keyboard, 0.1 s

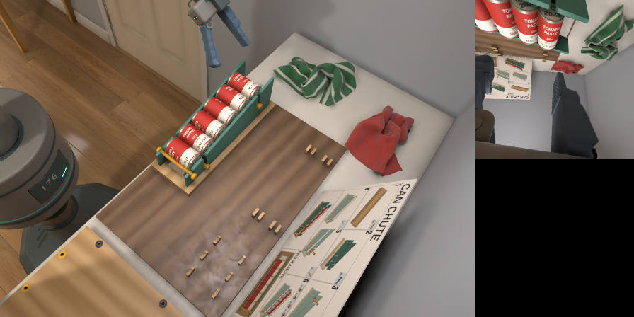R 42 620 717, 65 69 -33, 60 -20 77, 90. Base. Camera 885, 4 86 51, 100 -5 0

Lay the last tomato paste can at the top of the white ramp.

> a6 r8 s2
